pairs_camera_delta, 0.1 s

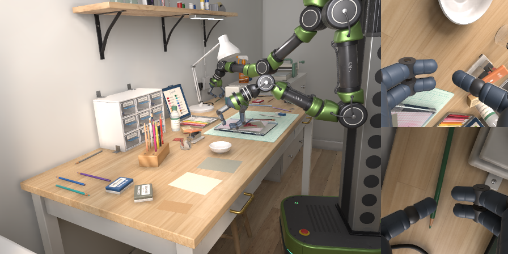R 197 -211 2160, 18 85 50, 98 -13 -14, 17, tips 0 -18 129, 12 16 131, -12 17 131. L 156 -2 1287, -36 87 34, -93 -31 -19, 17, tips 0 17 130, 12 -16 131, -12 -17 131. Base. Camera 1188, -6 -96 -28

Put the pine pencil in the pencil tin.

R: position x=-8 y=-4 z=-3 rotation rx=-9.3 ry=+12.3 rz=+10.7 grip=+1 thumb thumb_x=+0 thumb_y=-1 thumb_z=+1 index index_x=+0 index_y=-1 index_z=+0 middle middle_x=+0 middle_y=+0 middle_z=+0 | L: position x=+0 y=+0 z=+0 rotation rx=+0.1 ry=+0.0 rz=+0.0 grip=+1 thumb thumb_x=+0 thumb_y=+0 thumb_z=+0 index index_x=+0 index_y=-1 index_z=+0 middle middle_x=+0 middle_y=+0 middle_z=+0 | base forward=+0 left=+0 turn_left=+0.0
